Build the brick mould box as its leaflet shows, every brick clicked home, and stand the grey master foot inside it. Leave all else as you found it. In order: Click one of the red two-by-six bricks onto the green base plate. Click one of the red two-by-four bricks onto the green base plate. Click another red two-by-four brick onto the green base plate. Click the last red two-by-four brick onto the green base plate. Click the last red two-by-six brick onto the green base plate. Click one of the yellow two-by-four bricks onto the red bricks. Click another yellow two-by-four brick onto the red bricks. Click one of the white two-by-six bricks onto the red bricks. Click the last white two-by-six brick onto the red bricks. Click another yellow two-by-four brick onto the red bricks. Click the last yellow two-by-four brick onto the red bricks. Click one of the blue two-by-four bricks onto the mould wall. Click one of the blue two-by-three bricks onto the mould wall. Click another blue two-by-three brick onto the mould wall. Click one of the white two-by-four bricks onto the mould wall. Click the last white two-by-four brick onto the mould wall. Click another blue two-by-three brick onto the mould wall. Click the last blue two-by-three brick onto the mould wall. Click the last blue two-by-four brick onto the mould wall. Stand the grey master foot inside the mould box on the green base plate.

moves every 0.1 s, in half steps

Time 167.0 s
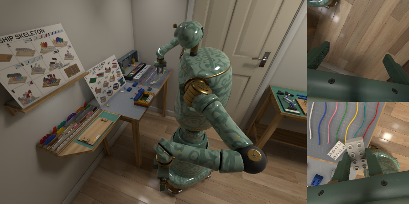C537 R515674587500600500597500523031e576579588 L514680338500600500492500400110e584616323

R448502385500440500500
R448500385500438500500
R451500386500440500500
R451500386498442501500
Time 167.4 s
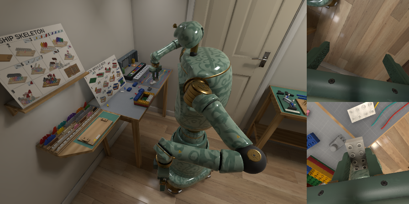C537 R503674561500600501576499565031e565596591 L513680338500600500492500400110e584616323

R449500387498446501500e420620490
R449502387500450500500
R451504391500454500500
R456508401500462500500
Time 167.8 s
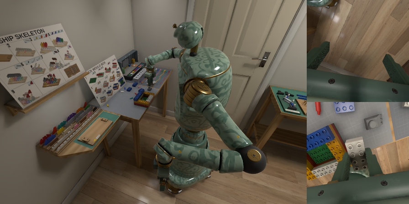C537 R494675539500600500549500587031e545621586 L513680338500600500492500400110e584616323

R468512426500474500500
R482514453500486500500
R492510479
hold
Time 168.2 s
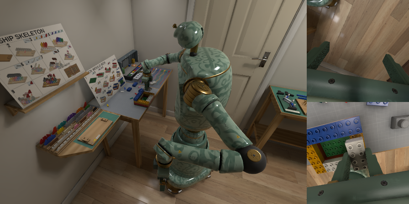C537 R487677525500600500533500594031e534629580 L513680338500600500492500400110e584616323

R502500499
hold
R500500500
R500508504
R501516506497500499500
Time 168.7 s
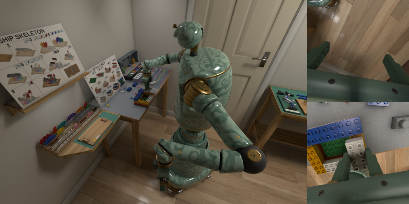C537 R487678525500600500534500594031e535629580 L513680338500600500492500400110e584616323

R500524504
R499528503
R498524501
R498516501
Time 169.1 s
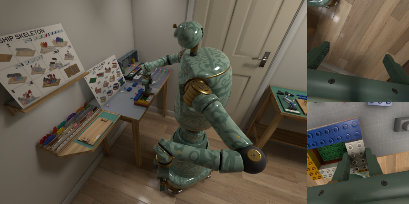C537 R487684526501600499534501594031e537632579 L513680338500600500492500400110e584616323

R498508501
R498506501
R500512500
R500518500
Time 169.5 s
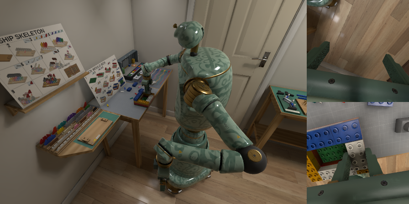C537 R487685526500600499534501594031e537632579 L514680338500600500492500400110e584616323

R500524500
R500526500500500500500
hold
R500520500
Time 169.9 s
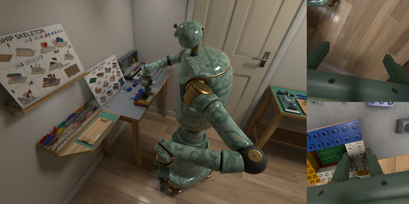C537 R487686526500600500533500594031e537633579 L514680338500600500492500400110e584616323

R500508500
R500500500
R500498500
hold
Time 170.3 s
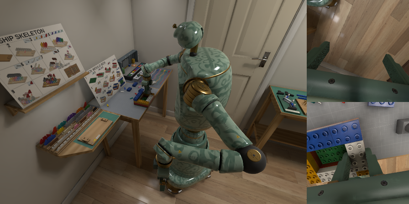C537 R487686526500600499533500594031e537633579 L513680338500600500492500400110e584616323

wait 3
R502496499
hold
R500496500
hold
hold
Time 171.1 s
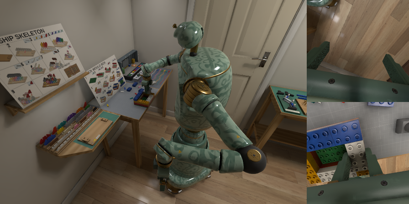C537 R487686526501600500534500594031e537633579 L513680338500600500492500400110e584616323

R500498500498500501510
hold
R502498499500500500500
hold
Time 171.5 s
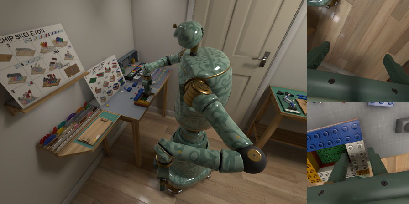C537 R487685526500600499534500594041e537633579 L513680338500600500492500400110e584616323

R500496500
R501474502
R502450508501506502505
R509448536501530502500
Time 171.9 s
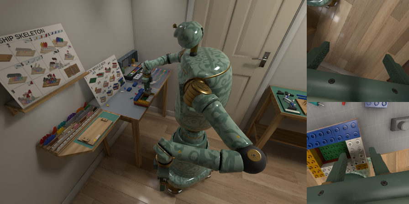C537 R487680527500600500535500594045e536629580 L513680338500600500492500400110e584616323

R516460564500552500500
R519478575499562498500
R519492575499566498500
R516500570500566500500
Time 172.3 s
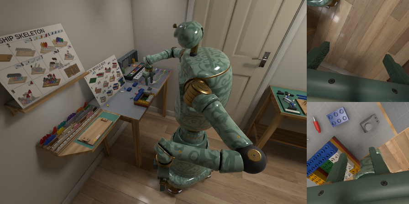C537 R491674544500600500577500564046e547618587 L513680338500600500492500400110e584616323

R515500566500566500500
R516500564500564500500
R516500564500566500500
R516498564500566500500
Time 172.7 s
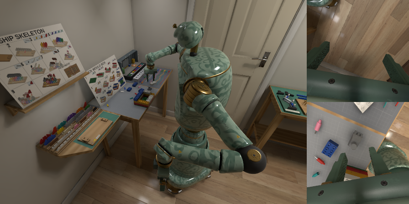C537 R494675556500600500597500525046e557608591 L513680338500600500492500400110e584616323

R516498564500564500500
R516500564500564500500
R515500566500566500500
R516502568500564500500
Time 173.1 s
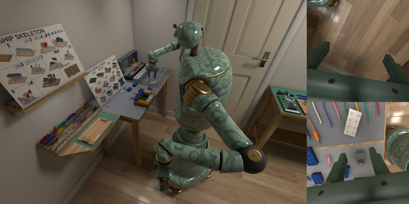C537 R497675573500600500595500468046e564599591 L513680338500600500492500400110e584616323

R516508570500564500500
R512536552500562500500
R507560532500556500500
R503562516502534499500
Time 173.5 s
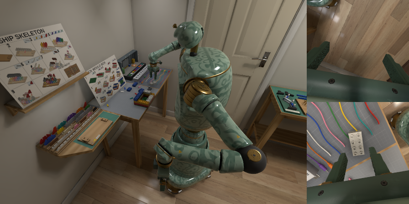C537 R499684583500600500572500431046e565597591 L513680338500600500492500400110e584616323

R503548505502514499500
R502526499
hold
hold
hold
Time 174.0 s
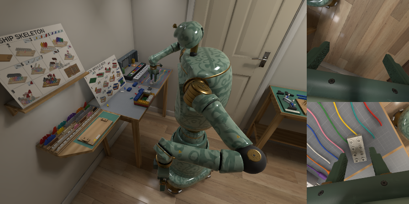C537 R500689583500600500570500429046e564600591 L513680338500600500492500400110e584616323

R500508500
R500518500
R499528498
R498532501500502500500
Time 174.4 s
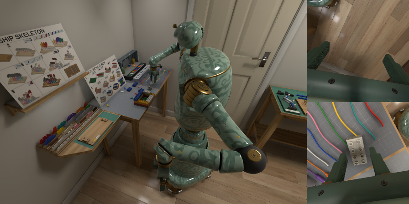C537 R500693583500600500570500429046e563602591 L513680338500600500492500400110e584616323

R498526501
R500516500
hold
hold
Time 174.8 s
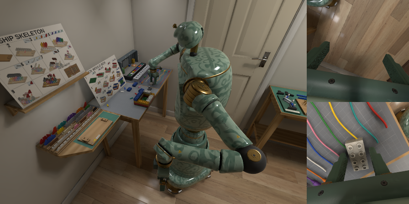C537 R499697583500600500570500428046e562605591 L513680338500600500492500400110e584616323

R500500500
R500500500500500500460
R500500500500500500460
R500500500500500500469
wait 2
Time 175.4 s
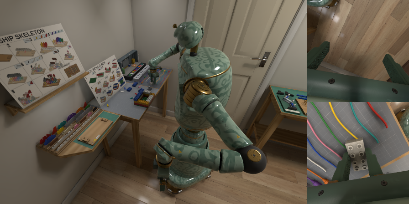C537 R499697583500600500570500428031e562605591 L513680338500600500492500400110e584616323

hold
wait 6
R500474496
R499442489500496500500
R492416470500476500500
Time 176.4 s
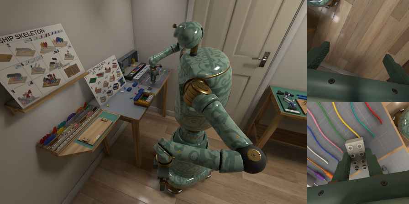C537 R499688581500600500572500431031e563602591 L513680338500600500492500400110e584616323

R486408444500454500500
R479426421500440500500
R476456405499436498500
R474482401499434498500
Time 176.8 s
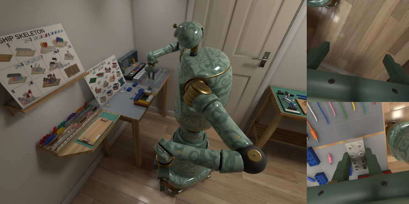C537 R494675563500600500595500469031e561603591 L513680338500600500492500400110e584616323

R475494403500432500500
R474498406500432500500
R476500409500434500500
R477502411500436500500
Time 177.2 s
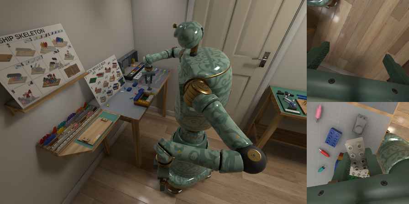C537 R489674545500600500599500515031e548618588 L513680338500600500492500400110e584616323

R477500411500436500500
R476500409498434501500
R476500405498434501500
R475500403500436500500
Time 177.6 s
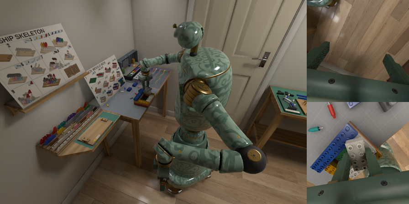C537 R483674522500600500576500566031e532629579 L513680338500600500492500400110e584616323

R473500400500436500500
R472504393500438500500
R472506398500446500500
R478510419498460501500
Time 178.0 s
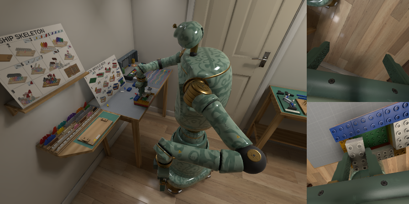C537 R478675502500600501543499590031e514635563 L513680338500600500492500400110e584616323

R487514451498478501500
R496510478498492501500
hold
hold
R501500502500500500500
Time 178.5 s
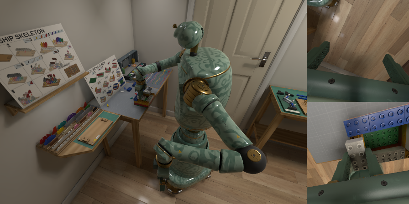C537 R476677495500600500533500594031e511638557 L513680338500600500492500400110e584616323

hold
hold
R501506502
R502516504
R502526504e514524493
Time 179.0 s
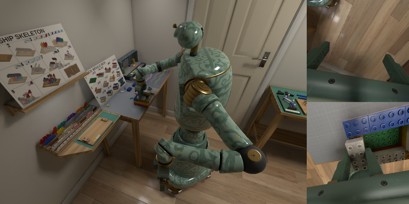C537 R476679495500600500533500594031e512639557 L513680338500600500492500400110e584616323

R499530503e515528490
R498524501e512520492
R498514501
R500508500
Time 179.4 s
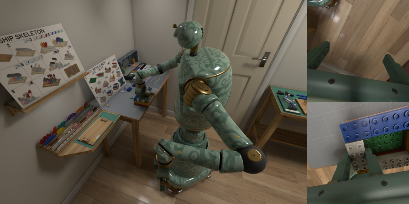C537 R476684496500600500534500594031e515644556 L513680338500600500492500400110e584616323

R500508500
R500514500
R500520500
R500524500
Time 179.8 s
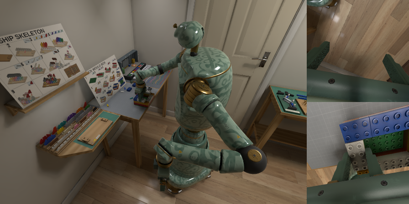C537 R476685496500600500534500594031e515644556 L514680338500600500492500400110e584616323

R500528500
hold
hold
R502510499
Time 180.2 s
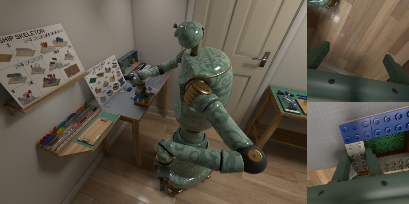C537 R476686496499600500534500594031e515645555 L514680338500600500492500400110e584616323

R503500501
R502498499
R502498499
hold
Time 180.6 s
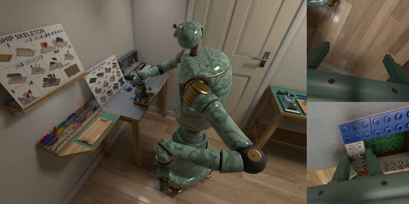C537 R476686496500600500533500594031e515645555 L513680338500600500492500400110e584616323

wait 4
R500496500
hold
hold
hold
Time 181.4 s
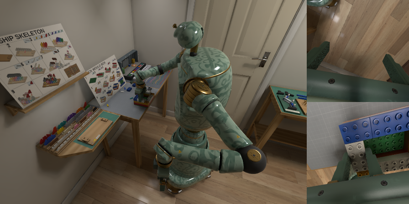C537 R476686496500600499534501594031e515645556 L513680338500600500492500400110e584616323

R500498500502500499510
hold
hold
hold
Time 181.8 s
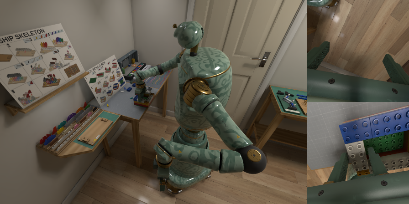C537 R476685496500600500534500594041e515644555 L513680338500600500492500400110e584616323

R501488502
R503466501
R502452521500502500521
R497452557500508500500
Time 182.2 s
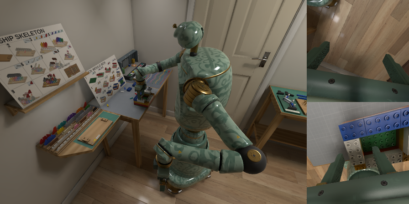C537 R476678499500600500535500594062e513639558 L513680338500600500492500400110e584616323

R493464590500512500500e535470558
R494482610500514500500e556482559
R493496617500516500500
R494500619500518500500
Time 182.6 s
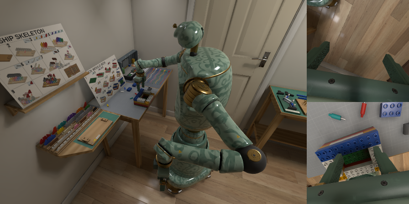C537 R474674520500600500544500590062e524634571 L513680338500600500492500400110e584616323

R493500617500518500500
R491500618502518499500
R493520599502516499500e544498521
R496556564501512502500
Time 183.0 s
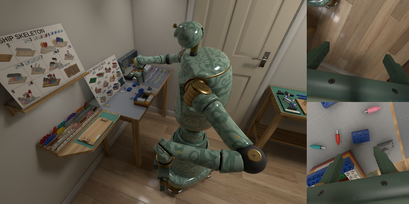C537 R472678546500600499557500582062e535631579 L513680338500600500492500400110e584616323

R500570531501508502500
R500556509
R500536500
hold
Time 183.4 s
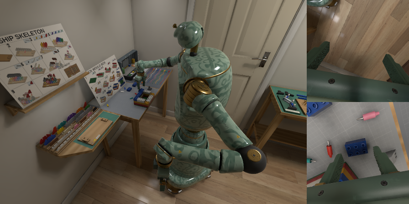C537 R472689549500600500559500581062e539636578 L513680338500600500492500400110e584616323

hold
hold
R498506496
R496516495
R496528497
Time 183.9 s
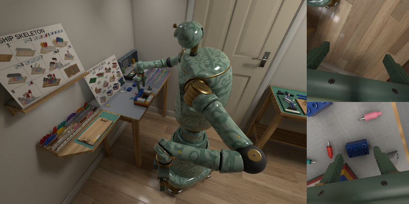C537 R472691548500600500558500581062e539637577 L513680338500600500492500400110e584616323

R497532499500502500500
R500526500
R502516499
R500508500
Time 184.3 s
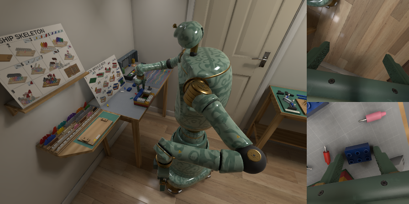C537 R471696548500600500559500581062e539640575 L513680338500600500492500400110e584616323

hold
hold
R502500499500500500460
R502500499500500500460
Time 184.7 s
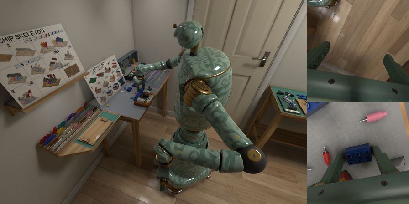C537 R471697548500600500559500581062e539640575 L513680338500600500492500400110e584616323

R500498500500500500460
R501498502500500500490
R501500502500500500490
R500500500500500500490
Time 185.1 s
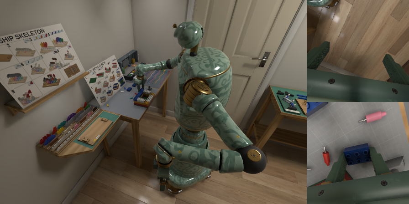C537 R471697548500600500559500581047e539640575 L513680338500600500492500400110e584616323

hold
hold
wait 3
R502478499
R502452499500498500500
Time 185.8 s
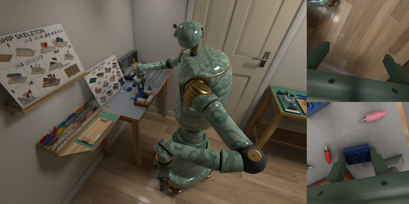C537 R471693548500600500559500581047e539639576 L513680338500600500492500400110e584616323

R506424495500494500500
R515406486499490498500
R536420460499484498500
R558446436501480497500
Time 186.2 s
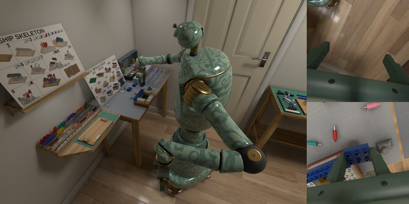C537 R475678544499600500553500585047e538630580 L513680338500600500492500400110e584616323

R571474423501478497500
R578494417499478498500
R574504419497480499500e501516493
R565508428497484499500e494522487
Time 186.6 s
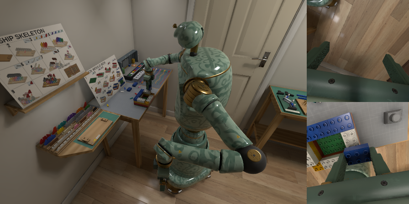C537 R493675525500600500537500593047e539630581 L513680338500600500492500400110e584616323

R546514448499490498500e494520487
R526516472
R513510485499498498500
hold
